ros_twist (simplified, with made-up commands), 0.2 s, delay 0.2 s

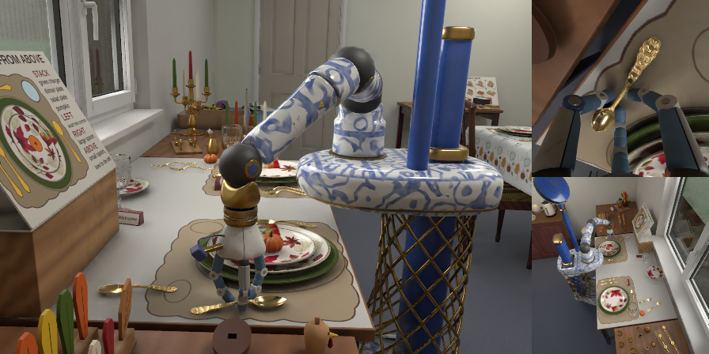R 358 514 19, -1 0 -100, 19 -98 0, 23, tips 0 -19 147, 17 10 146, -17 10 147. Base. Camera 319 1305 457, 0 -97 -25, -100 0 2

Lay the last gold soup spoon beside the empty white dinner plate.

twist: {linear: {x: 0.000, y: 0.002, z: -0.002}, angular: {x: 0.00, y: 0.00, z: 0.00}}
gripper: {position: 0.009}
thumb: {thumb_x: 0.000, thumb_y: 0.015, thumb_z: 0.000}
index: {index_x: -0.010, index_y: -0.010, index_z: 0.000}
middle: {middle_x: 0.015, middle_y: -0.011, middle_z: 0.001}
cmd_vel: {linear: {x: 0.000, y: 0.000}, angular: {z: 0.00}}
